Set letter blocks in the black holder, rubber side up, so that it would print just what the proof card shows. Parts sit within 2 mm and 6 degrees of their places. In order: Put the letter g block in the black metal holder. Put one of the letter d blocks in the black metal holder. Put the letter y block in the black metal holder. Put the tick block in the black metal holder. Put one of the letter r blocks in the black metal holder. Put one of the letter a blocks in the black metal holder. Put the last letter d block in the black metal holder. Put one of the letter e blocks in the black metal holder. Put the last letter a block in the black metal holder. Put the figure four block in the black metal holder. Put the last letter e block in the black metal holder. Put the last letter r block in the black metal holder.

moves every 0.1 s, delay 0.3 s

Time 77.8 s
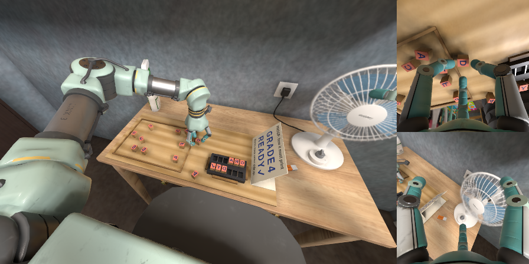C547 R608542311489541591599514505142t500418647i571541647m429541647e646567219 L501628357500600500599500487037t500526647i523487647m477487646e435549341 E516547

Lt500496500i496502500m504502500
Lt500501500i499501500m502501500
Lt500497498i496503497m504502498
L498498499
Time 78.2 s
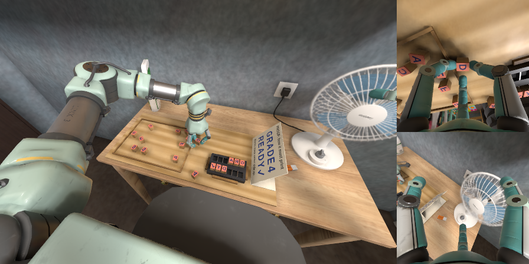C547 R608542311489541591599514505142t500418647i571541647m429541647e646567219 L501630357500600500599500487028t500521647i519489647m480489646e436550341 E516547

L498494499t500495499i496504498m503502499
L499488498
L504479495500505500500
L509473491500512500500
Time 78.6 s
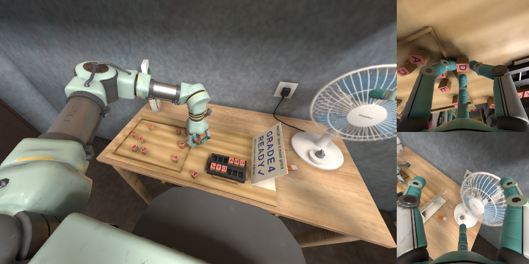C547 R608542311489541591599514505142t500418647i571541647m429541647e646567219 L501630357500600500599500487024t500521646i517489646m484491645e435550341 E516547

L516473485500521500500
L522479479500529500500
L529485473500538500500
L535489468500545500500
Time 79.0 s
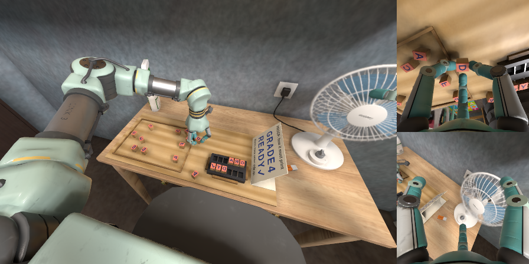C547 R608542311489541591599514505142t500418647i571541647m429541647e646567219 L503624355500600500598500480023t500520647i518488647m485492645e437545341 E516547

L538492465500549499500
L538494464500550499500
L534497468500546499500
L529498472500539500500
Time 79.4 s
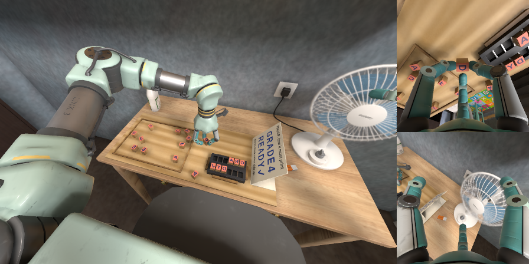C547 R608542311489541591599514505142t500418647i571541647m429541647e646567219 L513619346500600500579500439023t500520647i518488647m485492645e447540341 E516547

L522502478500530500500
L516505484500522500500
L509510491499513499500
L503513496
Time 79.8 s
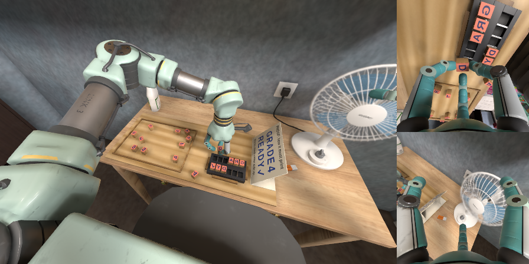C547 R608542311489541591599514505142t500418647i571541647m429541647e646567219 L525618336500600500538500408023t500520647i518488647m485492645e459538341 E516547

L500514498
L499512499i497506498
L499507499501500500500
hold
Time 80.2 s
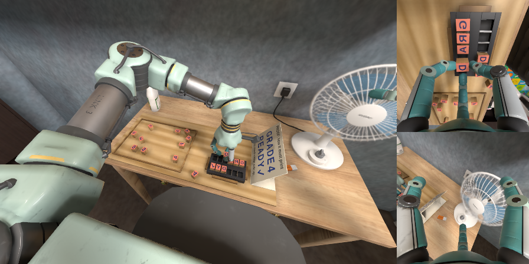C547 R608542311489541591599514505142t500418647i571541647m429541647e646567219 L528622333500600499523499403023t500520647i518488647m485492645e461541341 E516547

hold
hold
hold
L499499499499500501500
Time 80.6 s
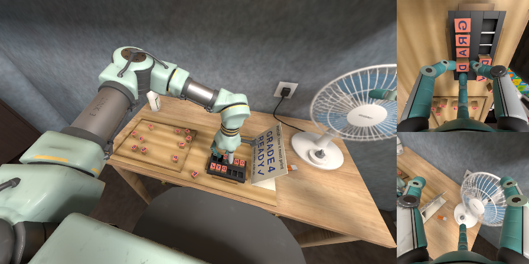C547 R608542311489541591599514505142t500418647i571541647m429541647e646567219 L528624333500600500523500403023t500520647i518489647m485492645e462542341 E516547

L500500499498501501500
L500502499
L500503500
L499504500
L499504500
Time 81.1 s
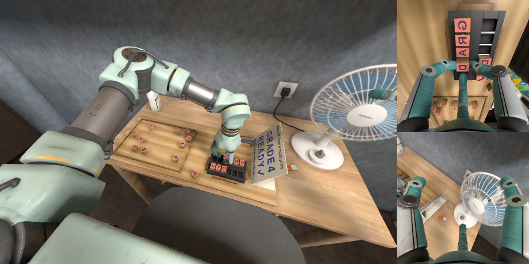C547 R608542311489541591599514505142t500418647i571541647m429541647e646567219 L528625333499600499523499403023t500520647i518489647m485492645e463542341 E516547

L499503499
hold
hold
hold
